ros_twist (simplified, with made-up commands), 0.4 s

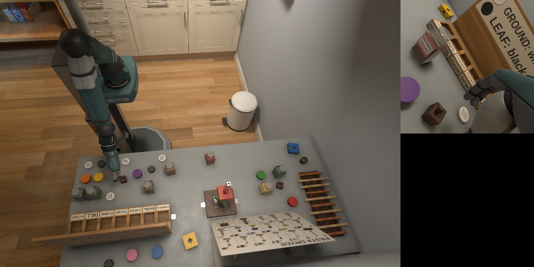R 38 -462 97, -19 -9 -98, 19 -98 5, 67, tips 15 5 125, 21 88 126, 4 88 125. Base. Camera 364 -888 1115, 9 50 -86, 99 -13 3

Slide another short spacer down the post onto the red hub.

twist: {linear: {x: 0.008, y: -0.010, z: -0.026}, angular: {x: 0.00, y: -0.01, z: 0.00}}
gripper: {position: 0.048}
thumb: {thumb_x: 0.000, thumb_y: 0.028, thumb_z: 0.000}
index: {index_x: 0.000, index_y: -0.022, index_z: 0.000}
middle: {middle_x: 0.000, middle_y: -0.027, middle_z: 0.000}
cmd_vel: {linear: {x: 0.000, y: 0.000}, angular: {z: 0.000}}
